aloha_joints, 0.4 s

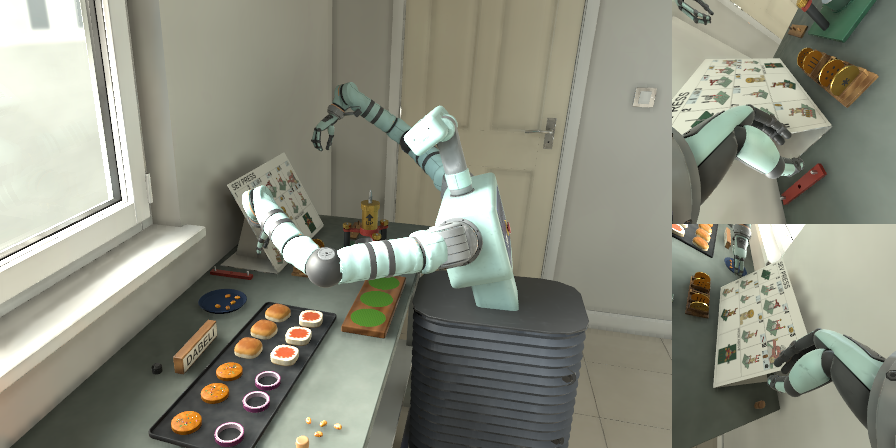R joints 111 80 -52 68 145 -109 12, 614 -339 1089, 1 0 -100, 70 71 0, 13, tips 13 27 104, 18 53 105, 3 53 105. L joints 89 56 -45 80 123 -85 -24, 658 142 899, 24 1 -97, -10 99 -2, 31, tips 13 -17 104, 18 -61 105, 3 -61 105. Torso joints 105. Base. Camera 74 1483 1531, 24 -90 -36, -96 -26 1
[1.552, 0.976, -0.785, 1.398, 2.150, -1.482, -0.413, 0.39, 0.013, -0.017, 0.104, 0.018, -0.061, 0.105, 0.003, -0.061, 0.105, 1.933, 1.397, -0.913, 1.184, 2.529, -1.906, 0.205, 0.17, 0.013, 0.027, 0.104, 0.018, 0.053, 0.105, 0.003, 0.053, 0.105, 0.105, 0.000, 0.000, 0.000]

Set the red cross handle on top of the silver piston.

[1.482, 0.933, -0.749, 1.264, 2.162, -1.505, -0.661, 0.39, 0.013, -0.017, 0.104, 0.018, -0.062, 0.105, 0.004, -0.061, 0.105, 1.933, 1.398, -0.913, 1.185, 2.531, -1.907, 0.205, 0.16, 0.013, 0.026, 0.104, 0.018, 0.053, 0.105, 0.003, 0.052, 0.105, 0.105, 0.000, 0.000, 0.000]
